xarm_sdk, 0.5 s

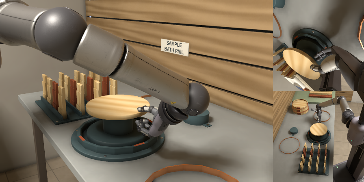R 230 -447 94, 34 94 0, 0 0 -100, 22, tips 13 22 105, 20 57 106, 6 57 105, -8 34 56. Base. Camera -395 -772 380, 84 46 -29, 48 -88 0
arm.set_servo_cartesian([229.6, -446.8, 94.0, -89.8, 0.0, -20.1])
arm.set_gripper_position(233)
arm.move_thumb(12.8, 22.1, 104.8)
arm.move_index(20.3, 57.1, 105.7)
arm.move_middle(5.6, 56.5, 105.5)
arm.move_ring(-8.5, 34.0, 55.6)
base.move(0.0, 0.0, 0.0)

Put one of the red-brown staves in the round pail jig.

arm.set_servo_cartesian([225.2, -460.6, 155.8, -89.9, 0.0, -20.0])
arm.set_gripper_position(236)
arm.move_thumb(12.6, 22.0, 104.9)
arm.move_index(20.3, 57.2, 105.7)
arm.move_middle(5.6, 56.6, 105.5)
arm.move_ring(-8.5, 34.0, 55.7)
base.move(-0.2, -0.1, 0.0)
